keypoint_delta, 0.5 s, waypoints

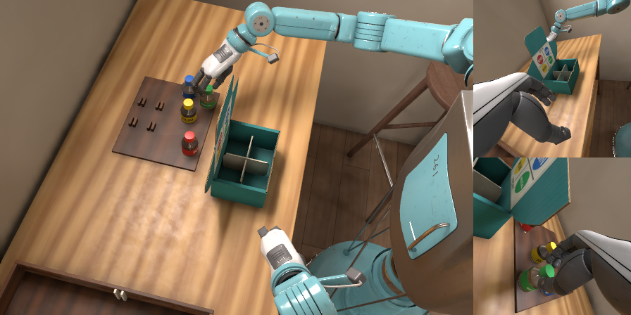R -6 917 753, -22 98 1, -77 -17 -61, 30, tips 15 25 124, 21 70 126, 4 71 125. L 152 794 262, 29 94 18, 53 0 -85, 57, tips 15 -11 125, 21 -83 126, 4 -83 125. Base. Camera 997, 6 86 51, 100 -7 0

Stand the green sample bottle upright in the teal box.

R500500500490497493510502508t500502500i500494500m500489500 L500500500502500496498500504t500500500i500500500m500500500 B500500500
